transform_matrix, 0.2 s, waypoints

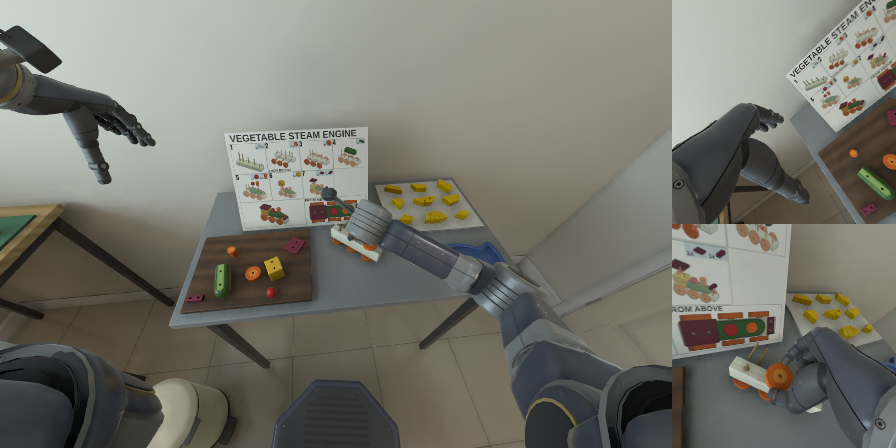R 522 -40 84, 17 26 -95, 85 -53 1, 23, tips 15 20 124, 14 70 125, 7 45 62, -10 42 56, -22 41 51. L 451 386 358, 0 0 -100, -100 0 0, 96, tips 15 12 123, 21 -106 124, 4 -106 125, -13 -107 122, -28 -104 102. Base. Camera 112 4 578, 66 2 -75, 3 -100 0
right matrix: 0.500 0.849 0.169 0.522 0.809 -0.528 0.260 -0.040 0.310 0.007 -0.951 0.084; gripper: 0.023; thumb: 0.015 0.020 0.124; index: 0.014 0.070 0.125; middle: 0.007 0.045 0.062; ring: -0.010 0.042 0.056; little: -0.022 0.041 0.051
left matrix: 0.000 -1.000 -0.002 0.451 -1.000 0.000 -0.001 0.386 0.001 0.002 -1.000 0.358; gripper: 0.096; thumb: 0.015 0.012 0.123; index: 0.021 -0.106 0.124; middle: 0.004 -0.106 0.125; ring: -0.013 -0.107 0.122; little: -0.028 -0.104 0.102
base: 0.000 0.000 0.000

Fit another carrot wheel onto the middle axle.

right matrix: 0.498 0.849 0.176 0.523 0.806 -0.528 0.268 -0.040 0.320 0.009 -0.947 0.078; gripper: 0.007; thumb: 0.016 0.039 0.120; index: 0.017 0.052 0.120; little: -0.021 0.041 0.052
